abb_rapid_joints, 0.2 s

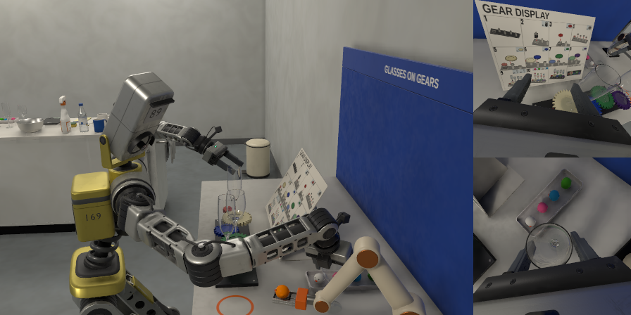R joints 77 68 -65 72 -80 77 -39, 542 -430 122, 38 33 -86, 66 -75 0, 71. L joints 118 69 -102 135 -111 42 45, 444 128 241, 69 -53 -50, -61 -79 0, 79. Torso joints 338. Base. Camera 5 -1307 769, 28 91 -31, 95 -30 -2
T_ROB_R: MoveAbsJ [77.0,67.6,-64.6,71.8,-80.1,77.2,-39.2], vmax, fine, tool0;
T_ROB_R: g_MoveTo 71.5;
T_ROB_L: MoveAbsJ [117.7,68.6,-102.4,134.9,-111.0,42.1,44.5], vmax, fine, tool0;
T_ROB_L: g_MoveTo 78.8;
Set_torso [337.9];
Set_base [0.0,0.0,0.0];

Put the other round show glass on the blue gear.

T_ROB_R: g_MoveTo 68.5;
Set_base [-0.2,-0.1,0.0];
